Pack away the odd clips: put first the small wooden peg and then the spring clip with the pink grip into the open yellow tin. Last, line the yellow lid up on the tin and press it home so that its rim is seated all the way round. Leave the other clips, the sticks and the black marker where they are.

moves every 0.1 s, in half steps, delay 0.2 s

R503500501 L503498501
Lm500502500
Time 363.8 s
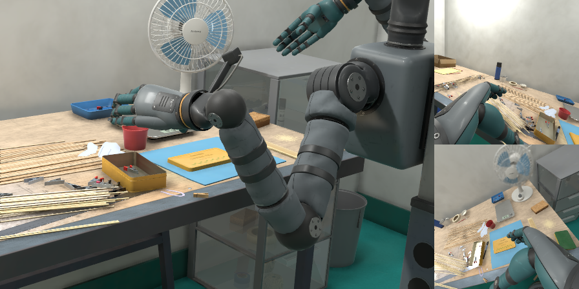C517 R546565677435555448468542585096t515488623i521606624m504606625r487607622l472604602e630573703 L475585561484556581594533496096t515512623i521394624m504394625r487393622l472396602e541622531

Li498500500m500519499r500511501l500502501
Li496500500m500544485r500542494l502524507
Li495500500m501555462r502563467l506554496
L504500498m502541456r503551448l507561468
Li498500500m502517469l505539455
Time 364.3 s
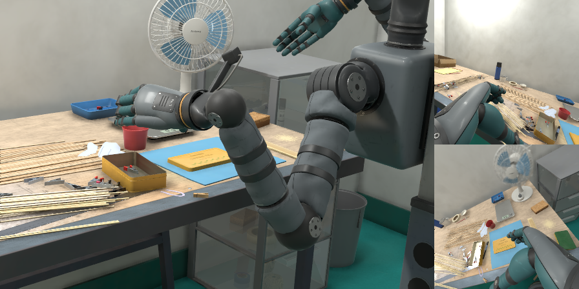C517 R545565678435555448468542585096t515488623i521606624m504606625r487607622l472604602e630573703 L475585562484556581594533496086t515512623i518395624m504428617r487423620l473411608e541622531

R504498498 Ll501511465
Lm500501494l500500486
L503498501m500500496r500499495l501500495
R503496501 L503494501m500500497l501499496
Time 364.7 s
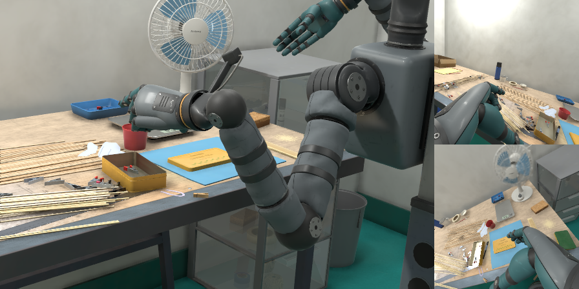C517 R546565677435555448468542585096t515488623i521606624m504606625r487607622l472604602e630573703 L476586561484556581594533496072t515512623i516395624m506456578r490461571l478462564e541622531

R503484501e500484500 L503482501r500500498l501500498e500484500
R504468500e502468499 L502466499r500500499l500499499e501466502
R504454498e500456500 L504454498e500456500
R504446500e496452500 L504446500e495452496
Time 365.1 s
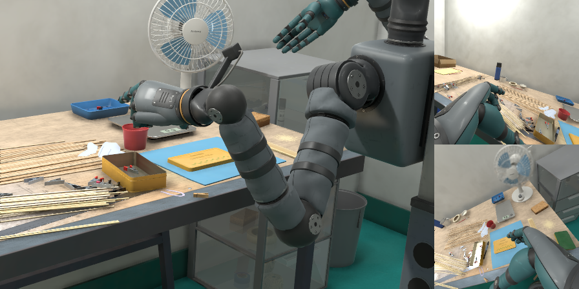C517 R545562677435555448468542585096t515488623i521606624m504606625r487607622l472604602e630572703 L475583561484556581594533496072t515512623i515395624m506456575r490460567l479462560e541621531

R503450501e496454500 L503448501e495454496
R502456499e498458501 L503456501e497458499
R502462499e500462500 L502460499e501462502
R504460500e500462500 L502460499e501460502
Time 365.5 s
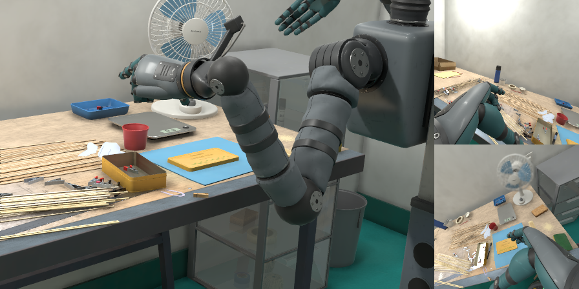C517 R546551677435555448468542585096t515488623i521606624m504606625r487607622l472604602e629561703 L476572561484556581594533496072t515512623i515395624m506456575r490460566l479461560e540610531

R504458500e500460500 L504460500e501460502
R503462501e502462499 L504462500e502462504
R503474501e506470499 L503472501e506468506
R504490498 L503488501
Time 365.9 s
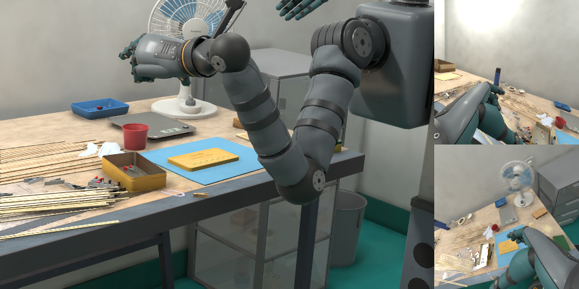C517 R546542677435555448468542585096t515488623i521606624m504606625r487607622l472604602e629552703 L476563561484556581594533496072t515512623i515395624m506456575r490460566l479461560e540601531

hold
hold
hold
hold
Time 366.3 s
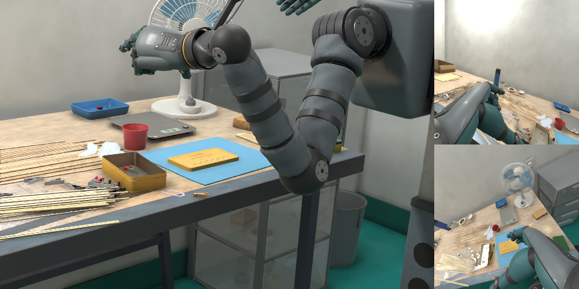C517 R546540677435555448468542585096t515488623i521606624m504606625r487607622l472604602e630548703 L476561562484556581594533496072t515512623i515395624m506456575r490460566l479461560e541597532

L504508516493506508500t500497501i500502501
L506518536486512517500t500492501i500508501
L507526546484514520500t500489501i500512501
L508530553483516523500t500488500i500511500
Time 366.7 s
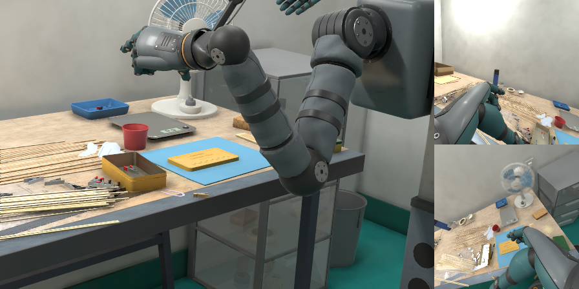C517 R546540677435555448468542585096t515488623i521606624m504606625r487607622l472604602e630548703 L476562564485558580593536491070t515511623i515396624m506456575r490460566l479461560e541598532

L506530553481518524500t500490497i500507498
L506530553479518525500t500490491i500508490
L508530553479518525500t500487483i500512483
L509532554481518524500i501511484
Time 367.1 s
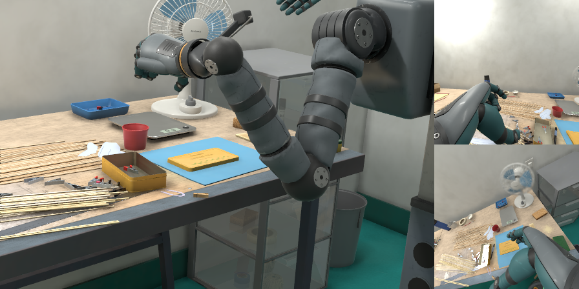C517 R546540677435555448468542585096t515488623i521606624m504606625r487607622l472604602e630548703 L477569575483566573583550474047t515495623i516410625m506456575r490460566l479461560e543602537

L509532554481516524500t501490490i501510491
L509530554481516524500t501489497i501510498
L508532553480518522500t501489499i501511500
L508532553480518522500t500495500i500502500m500500499l500500499
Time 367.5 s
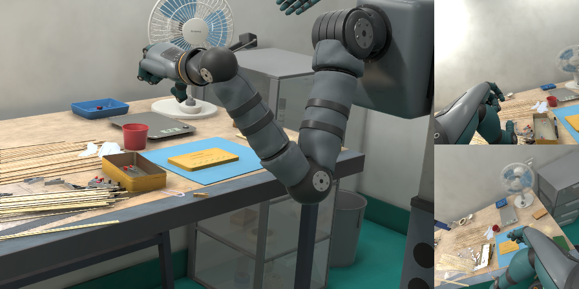C517 R546540677435555448468542585096t515488623i521606624m504606625r487607622l472604602e630548703 L478577587479573565568558456026t516482607i516426608m506456575r490460566l479461560e545606542

L508532553481518524500t500493497i501508496m500500497r500500498l500500498
L508532553479518525500t500503500i500503500m500501500r499500500l500500499
L509532554479518525500t500500501m500500501r500500501
L509532554481516524500t501500501r500500501l500500501
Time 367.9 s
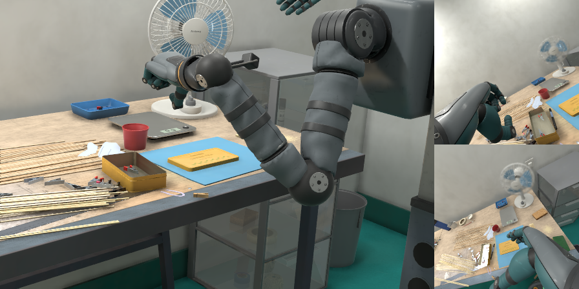C517 R546540677435555448468542585096t515488623i521606624m504606625r487607622l472604602e630548703 L479585599474579556550561438011t517472605i518435606m506456573r490460565l479461559e547607545

L508532553481516524500t501497500
L508532553481518524500t501494497i501507497m500500499r500500499l500500499
L508532553481518524500t501487494i503514493m500500497r500500497l501500497
L508532553481518524500t500500501i500499501m500500501r500499500l501500500
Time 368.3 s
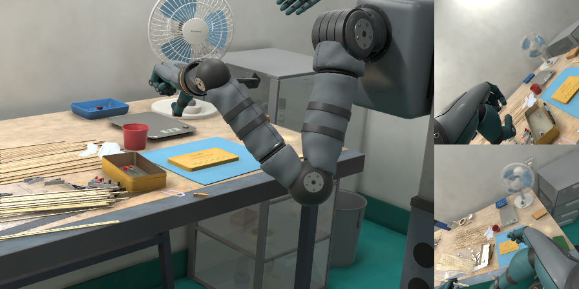C517 R546540677435555448468542585096t515488623i521606624m504606625r487607622l472604602e630548703 L480592611466581548529557423011t517472606i518436608m506456574r490460566l478461559e547608547

L508534553480518522500i499493503m500500501r500500501e489504517
L509538550480516522500l500500502
L516550541476514518500
L523564530470512512500t500501500
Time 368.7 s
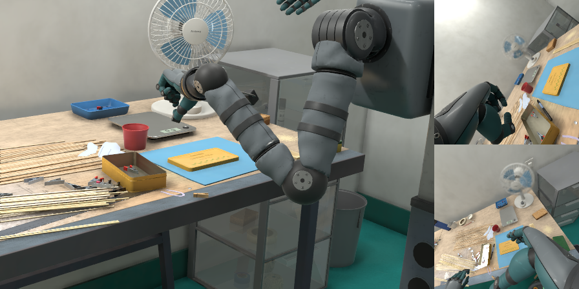C517 R546540677435555448468542585096t515488623i521606624m504606625r487607622l472604602e630548703 L481600623458581541508548413007t518469606i518437608m506456574r490460566l479461559e545609550

L527572512470506503500
L530576497471500493500
R502498499 L530572488474496489500e521506505
L525562484476496490500e520506507
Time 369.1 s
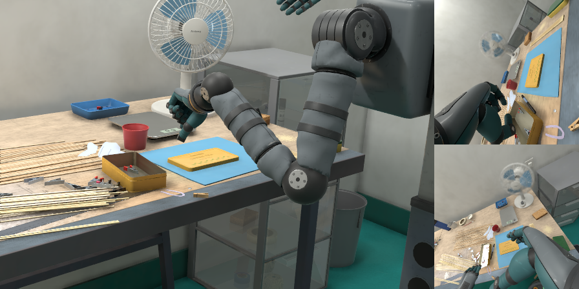C517 R546540677435555448468542585096t515488623i521606624m504606625r487607622l472604602e630548703 L486615628455586525500528404010t518471606i518435608m506456574r490460566l479461559e545609551

L522550486482496492500e514504504
L517538489487496493500
L510520492491498496500
hold
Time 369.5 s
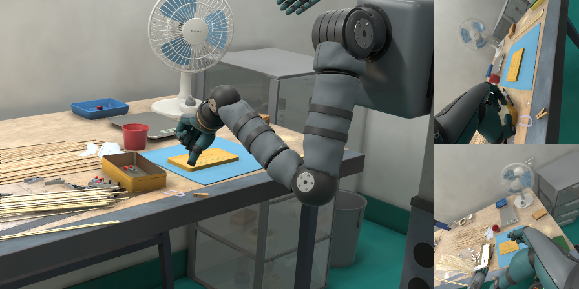C517 R546540678435555448468542585096t515488623i521606624m504606625r487607622l472604602e630548703 L491628624461591509504512401010t518471606i518435608m506456574r490460566l479461559e549610551

hold
hold
L501500497
L507514496498500496500
L516536491492498490500
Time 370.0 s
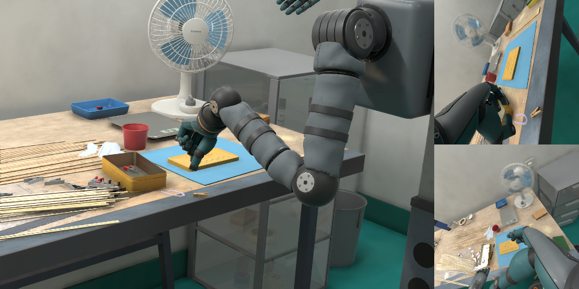C517 R546540678435555448468542585096t515488623i521606624m504606625r487607622l472604602e630548703 L492630624462592506505509401010t518471606i518435608m506456574r490460566l479461559e550610551

L520550491491498487500
L520550491491500487500
L516546491492500490500
L509540495497498495500
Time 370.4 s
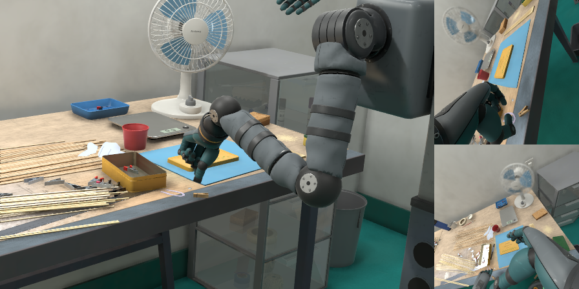C517 R546540678435555448468542585096t515488623i521606624m504606625r487607622l472604602e630548703 L495638622469595501506503400010t518471606i518435608m506456574r490460566l479461559e551610551

L505532497
L504522498499500498500
L502514499e504502507
Le504502507
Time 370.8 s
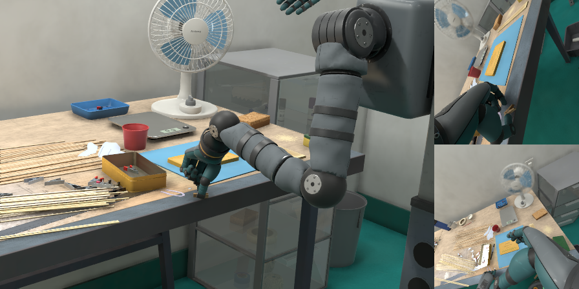C517 R546540678435555448468542585096t515488623i521606624m504606625r487607622l472604602e630548703 L497647621472596498507500400010t518471606i518435608m506456574r490460566l479461559e553610551

hold
hold
Lt500497500i500502501
Lt500495500i500504501
L501502497
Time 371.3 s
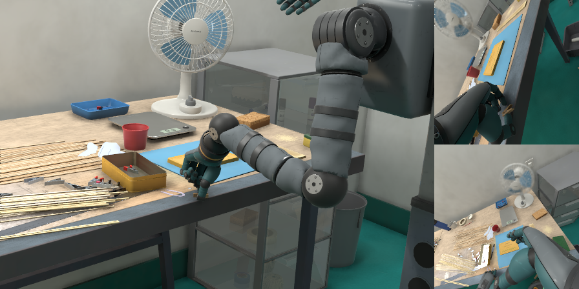C517 R546540678435555448468542585096t515488623i521606624m504606625r487607622l472604602e630548703 L497647621472596498507500400009t518471606i518436607m506456574r490460566l479461559e554611551

L501500497t500497500i500504501
Li500504501
Lt500499500i501505500
Lt500498500i501505500
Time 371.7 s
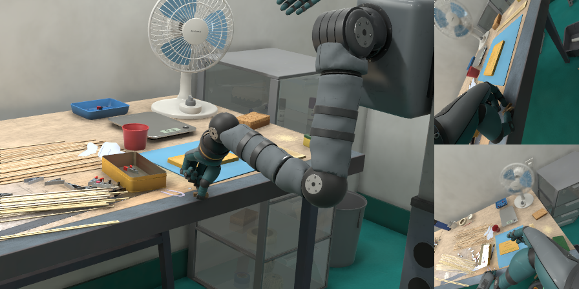C517 R546540678435555448468542585096t515488623i521606624m504606625r487607622l472604602e630548703 L497647622473596498507500400002t518466606i518440608m506457574r490460566l479461559e554611552

Lt500497500i501505500
Lt500500499i500501499
Lt500498498i500502498m500500498r500500498l500500498
Lm500500497r500500497
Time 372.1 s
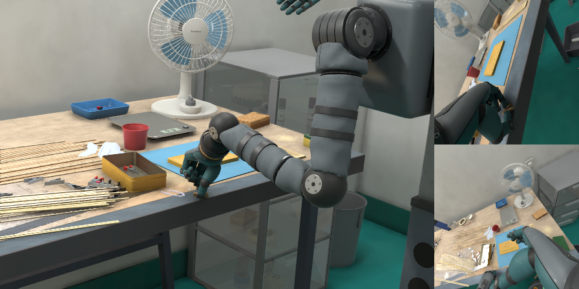C517 R546540678435555448468542585096t515488623i521606624m504606625r487607622l472604602e630548703 L497647622473596498507500400000t517465607i519444608m506457574r490460566l479461559e554611552

Lt501496498i501503499m500500497l501500497
Lm500500497r500500497
Lm500500497r500500497l501499498
L501502497m500500497r500500497l500500498
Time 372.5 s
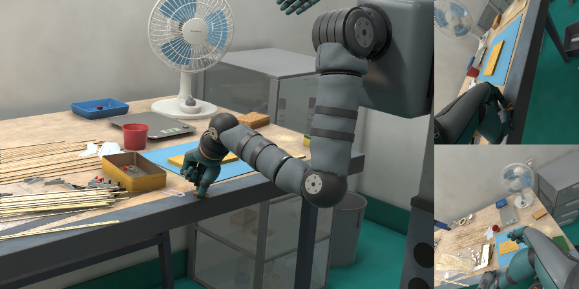C517 R546540678435555448468542585096t515488623i521606624m504606625r487607622l472604602e630548703 L497647621473596498507500400000t518465606i519444607m506456571r490460563l479461557e554611552

L502498499t500498499i500503499m500500497r500500497l500500498
L501492497m500500497r500499498l500499498
L501486497t500498500
L502476499t500499500i500502500m500499500r499498500l500499500
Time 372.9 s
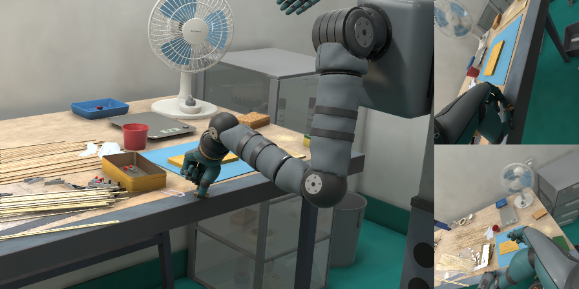C517 R546540678435555448468542585096t515488623i521606624m504606625r487607622l472604602e630548703 L497647621473596498507500400000t518465606i519444607m506456567r490460560l479461554e554611551

L498468501m500500501
L486458508501492502500m500500502l500500501
L470450516500482500500r500500501
L454462525500472500500
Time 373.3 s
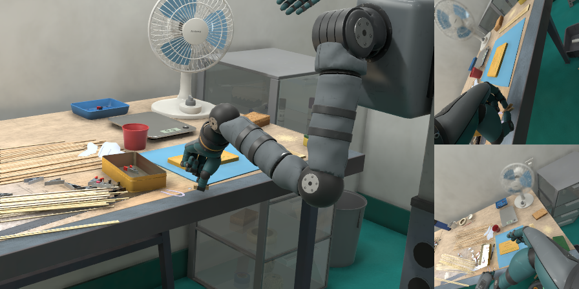C517 R546540678435555448468542585096t515488623i521606624m504606625r487607622l472604602e630548703 L497642621473596498507500400000t517465606i519444608m506456566r490459560l479459554e552611551

L442480532500468500500m500500501l501501501
L437492534500466500500
L436496533500466500500e459496554
L436498533501466502500e457492551
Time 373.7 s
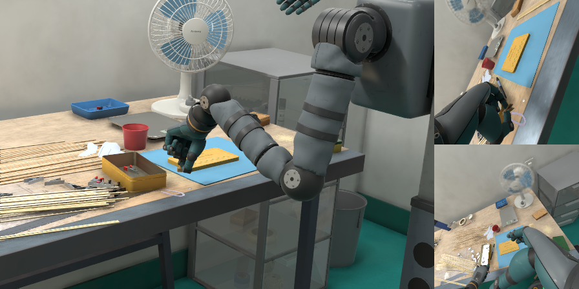C517 R546540678435555448468542585096t515488623i521606624m504606625r487607622l472604602e630548703 L485635628474596492529500404000t517465606i519444608m507456568r490459561l479460555e545612562

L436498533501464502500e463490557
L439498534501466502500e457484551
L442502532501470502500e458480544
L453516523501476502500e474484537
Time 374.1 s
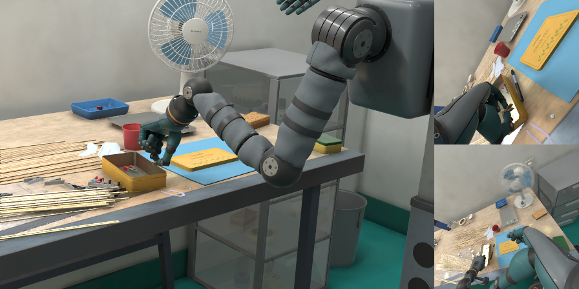C517 R546540678435555448468542585096t515488623i521606624m504606625r487607622l472604602e630548703 L471634635477596485553500415000t517465606i519444608m507456568r490459561l479460555e537611574

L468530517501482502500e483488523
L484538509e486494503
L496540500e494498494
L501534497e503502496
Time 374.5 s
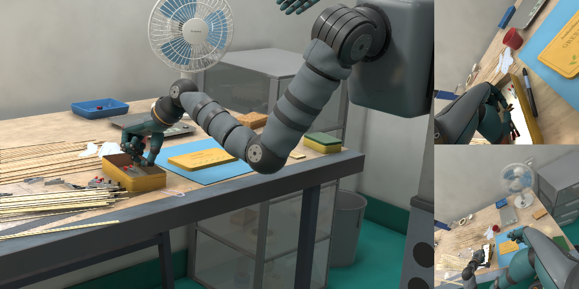C517 R546540678435555448468542585096t515488623i521606624m504606625r487607622l472604602e630548703 L462639640480596481567500425000t517465606i519444608m507456568r490459561l479460555e530607582

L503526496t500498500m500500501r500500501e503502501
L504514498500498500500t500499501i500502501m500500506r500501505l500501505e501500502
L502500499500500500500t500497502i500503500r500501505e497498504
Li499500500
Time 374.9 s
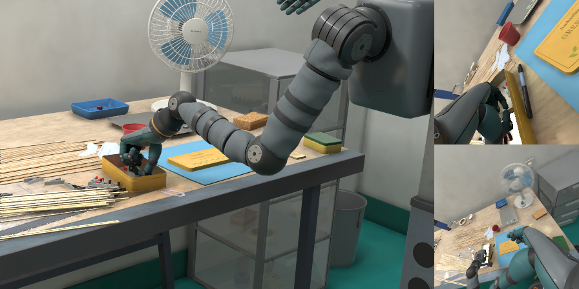C517 R546539677435555448468542585096t515488623i521606624m504606625r487607622l472604602e630548703 L461645640479596482567501425000t517463604i519446608m507456569r490459561l479460555e530607581

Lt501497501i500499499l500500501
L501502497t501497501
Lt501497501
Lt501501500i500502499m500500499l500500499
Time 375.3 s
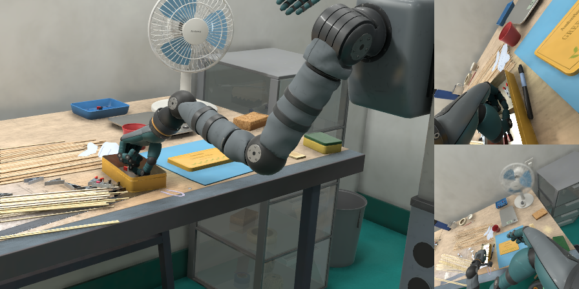C517 R546540678435555448468542585096t515488623i521606624m504606625r487607622l472604602e630548703 L461644641479596482567501425000t517460606i519446608m507456574r490460566l478461560e530607581

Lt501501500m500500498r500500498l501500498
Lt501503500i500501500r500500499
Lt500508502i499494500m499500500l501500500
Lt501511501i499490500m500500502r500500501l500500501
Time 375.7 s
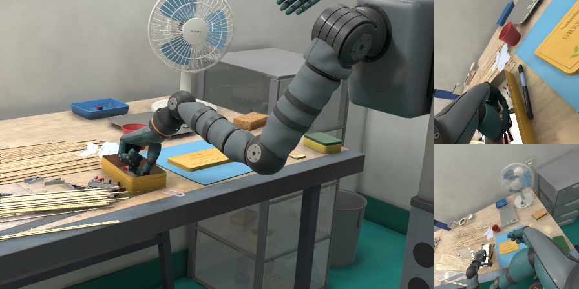C517 R546540678435555448468542585096t515488623i521606624m504606625r487607622l472604602e630548703 L461644641479596482567501425000t517459605i519446607m507456573r490460565l479461559e530607581

Lt500511502i499490500m500500502
Lt500509502r500500501
L504498498t501507502
L504480498t501505502
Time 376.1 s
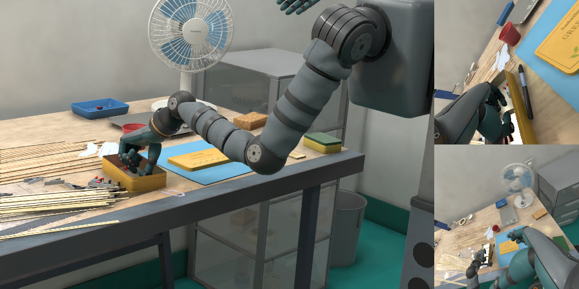C517 R546540678435555448468542585096t515488623i521606624m504606625r487607622l472604602e630548703 L461644641479596482566501425007t517468605i518437607m506456574r490460565l479461559e530607581

L501456497t501502500
L497442495t500498500
L495442491
L492452489
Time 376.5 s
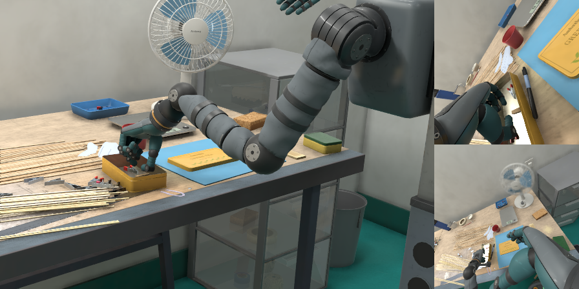C517 R546540678435555448468542585096t515488623i521606624m504606625r487607622l472604602e630548703 L461638640479596482566501425013t518474607i518435608m506456574r490460566l479461559e529607581

L489464483
L491478487
L497490495
hold
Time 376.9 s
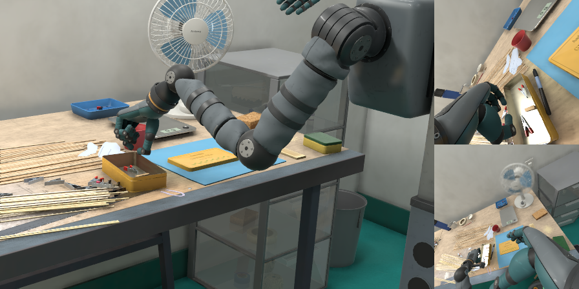C517 R546540678435555448468542585096t515488623i521606624m504606625r487607622l472604602e630548703 L459629638479596482566501425011t518472607i518435608m506456574r490460566l479461559e526605581

hold
hold
hold
L504500498
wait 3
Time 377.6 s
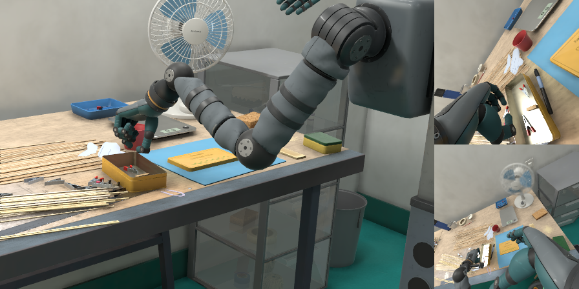C517 R546540678435555448468542585096t515488623i521606624m504606625r487607622l472604602e630548703 L459628637479596482566501425011t518471607i518435608m506456574r490460566l479461559e525605580

hold
Li500499501
Lt500504506i498493509
Lt501518516i497479517
Lt500529517i497466515
L501498497t499531510i500472507
Lt498524501i501483499
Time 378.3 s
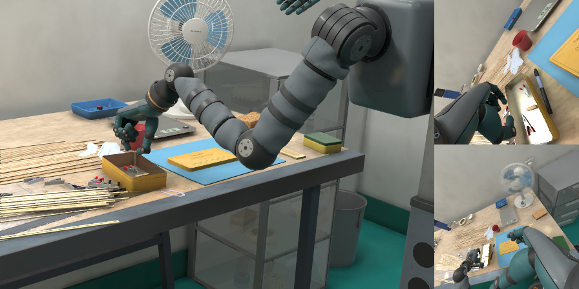C517 R546540678435555448468542585096t515488623i521606624m504606625r487607622l472604602e630548703 L459628637479596482566501425021t518477614i516426618m506456574r490460566l479461559e525605580

Lt497513498i501493498
hold
hold
L498498492502512504500t500495501i500505501
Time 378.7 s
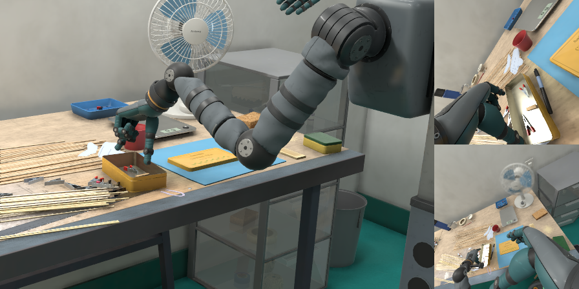C517 R546540678435555448468542585096t515488623i521606624m504606625r487607622l472604602e630548703 L459628637479596482566501425069t516510624i515396624m506456574r490460566l479461559e525605580

L497496486505524509500t500489501i500511501
L492496481507530512500t500485501i500511501
L491496480505532513500t500487500i500512500
L491494480505534513500t500488500i500513500
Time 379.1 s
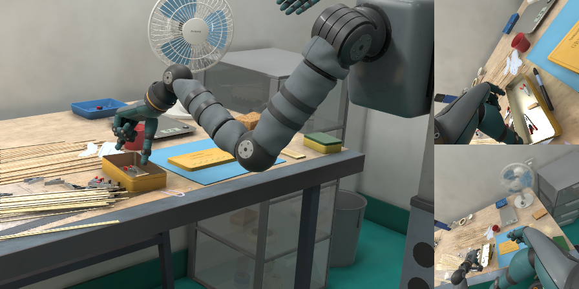C517 R546540678435555448468542585096t515488623i521606624m504606625r487607622l472604602e630548703 L458628636474596486559504420063t515506624i515401625m506456574r490460566l479461559e525605576

L492494481507536512500t500487500i500513500
L491496480507534512500t500487500i500513500
L490496478508534514500t500489500i500512500
L491496480508536514500t500491500i500512500
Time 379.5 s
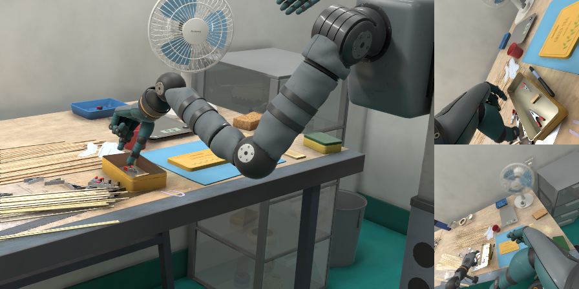C517 R546539678435555448468542585096t515488623i521606624m504606625r487607622l472604602e630548703 L456627633464593496539511409041t515492624i515415625m506456574r490460566l479461559e523604565

L491496480505536513500t500492500i500504500
L489500479501534511500t500496500i500504500e482480476
L487506480497534511500t500497500i500503500e480480488
L488508482492536511500i500502500e477478495
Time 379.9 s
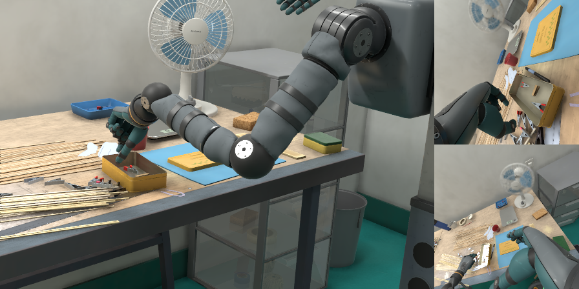C517 R546539677435555448468542585096t515488623i521606624m504606625r487607622l472604602e630548703 L453626629455588514508519402019t515477625i515430625m506456574r490460566l479461559e521599554

L489510481488536511500t500497499i500503499m500500498r500500498l500499499
L489512481487534509500t500499500i500501500m499500500r500500501l500500501
L490512482487530509500t500497499i500503499m500500499r500500499l500500499
L491508484489526508500i500502500m500500498r500500498l501500498
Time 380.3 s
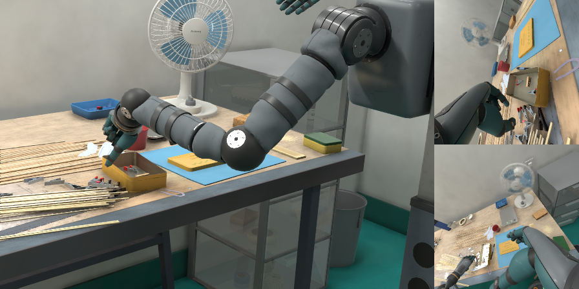C517 R545540677435555448468542585096t515488623i521606624m504606625r487607622l472604602e630548703 L449628625452585521481513403015t515474624i516433625m506456574r490460565l479461559e516595552

L495508487490524508500t500499500i499500500m500500501r500500501l501500500
L496506489492520507500t500498500i500501500m500500499r500499500l501500500
L497504490493516504500m500500499r500499499l500500499
Lt499500500i500501500m500500501r500500501l500500501
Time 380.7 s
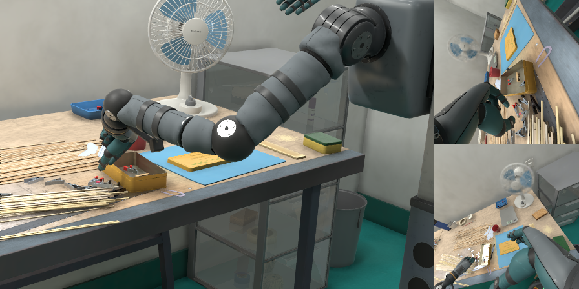C517 R545540677435555448468542585096t515488623i521606624m504606625r487607622l472604602e630548703 L447630622452584524460504408011t515472624i516435625m506456572r490460564l479461558e512591553

Lt499502501i499499501
L502498499
hold
L503502501
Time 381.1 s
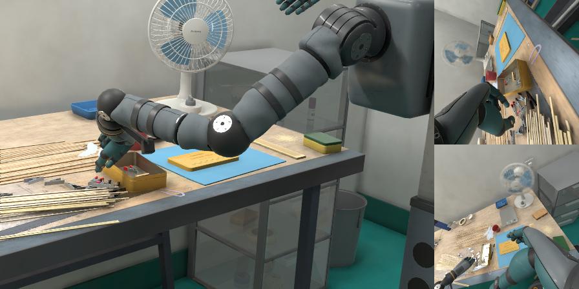C517 R545540677435555448468542585096t515488623i521606624m504606625r487607622l472604602e630548703 L446631620452584525453500412010t515471624i516435625m506457573r490460565l479461559e510590554

L501518502
L500534504501498502500
L502538504
L503532501
L503522501
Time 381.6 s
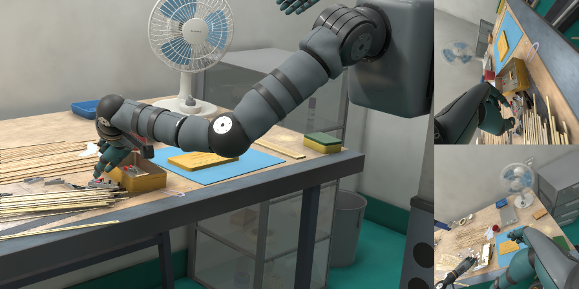C517 R545540677435555448468542585096t515488623i521606624m504606625r487607622l472604602e630548703 L445635621452584525454500411013t515473625i515434626m506457574r490460566l479461560e511591556

L504514498
L504508498
hold
Lt501500500
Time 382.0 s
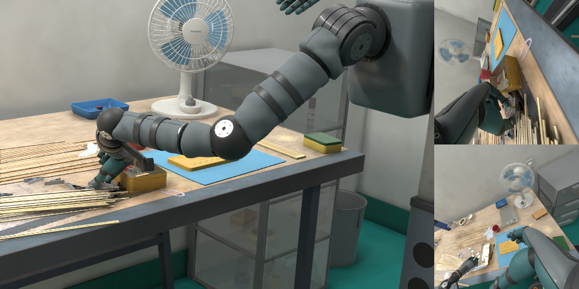C517 R545540677435555448468542585096t515488623i521606624m504606625r487607622l472604602e630548703 L445641621451584525454500411013t514473625i515434626m506457574r490460566l479461560e512593558

hold
Lt502500499
hold
hold
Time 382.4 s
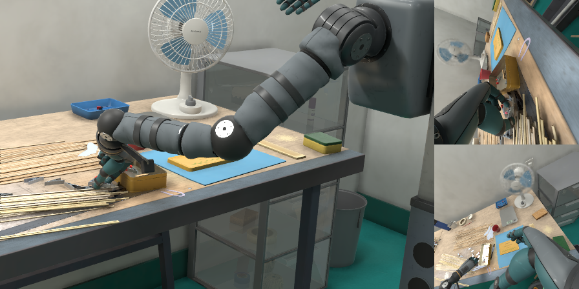C517 R546539677435555448468542585096t515488623i521606624m504606625r487607622l472604602e630548703 L446641621451584525454500411013t514473625i515434626m506457574r490460566l479461560e512593558

Lt502500500
hold
Li500503500
Lt501496501i501506500
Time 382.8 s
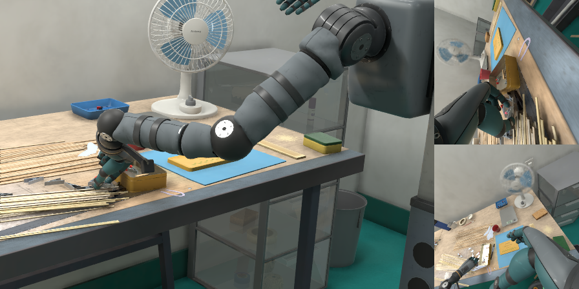C517 R545540678435555448468542585096t515488623i521606624m504606625r487607622l472604602e630548702 L446641621451584525454500411013t514473624i515434626m506457574r490460566l479461560e512593558

Li501507500
Lt501496500i501507499
Lt501494500i501507500
Lt501494500
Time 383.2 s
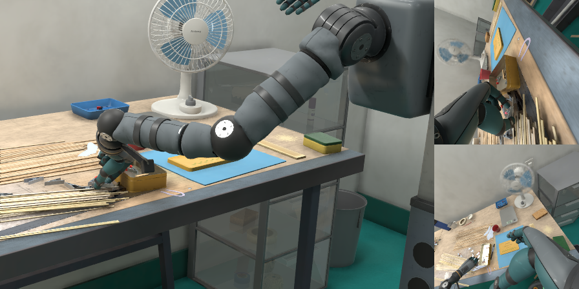C517 R546540677435555448468542585096t515488623i521606624m504606625r487607622l472604602e630548703 L446641621451584525454500411008t514471625i516439626m506456574r490460566l479461560e512593558

Lt500495500i500505500
Lt500494499i500505499
Lt501495498i501506498
Lt502491497i502509496m500500498r500500498l500499498
